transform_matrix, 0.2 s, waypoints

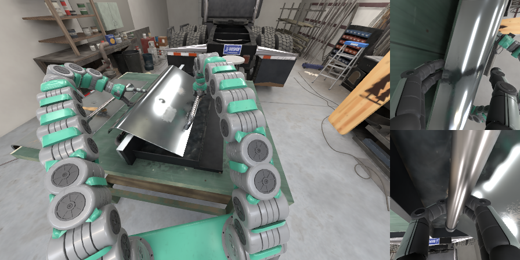R 873 -197 1003, 43 -4 -90, 19 98 5, 0, tips 0 -8 142, 12 -2 143, -12 3 144. L 779 198 1064, 2 -78 -62, 0 -62 78, 88, tips 0 78 144, 12 -26 146, -12 -26 146. Camera 31 -15 1495, 70 -13 -70, -18 -98 0
right matrix: -0.882 0.191 0.431 0.873 0.192 0.981 -0.041 -0.197 -0.430 0.047 -0.902 1.003; gripper: 0.000; thumb: 0.000 -0.008 0.142; index: 0.012 -0.002 0.143; middle: -0.012 0.003 0.144
left matrix: 1.000 0.001 0.024 0.779 0.020 -0.624 -0.781 0.198 0.014 0.781 -0.624 1.064; gripper: 0.088; thumb: 0.000 0.078 0.144; index: 0.012 -0.026 0.146; middle: -0.012 -0.026 0.146

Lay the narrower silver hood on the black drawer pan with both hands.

right matrix: -0.883 0.190 0.429 0.872 0.188 0.981 -0.048 -0.198 -0.430 0.038 -0.902 1.005; thumb: 0.000 0.010 0.133; index: 0.012 -0.011 0.138; middle: -0.012 -0.008 0.138
left matrix: 0.996 0.016 0.093 0.788 0.078 -0.692 -0.718 0.224 0.053 0.722 -0.690 1.068; gripper: 0.095; thumb: 0.000 0.087 0.139; middle: -0.012 -0.027 0.146
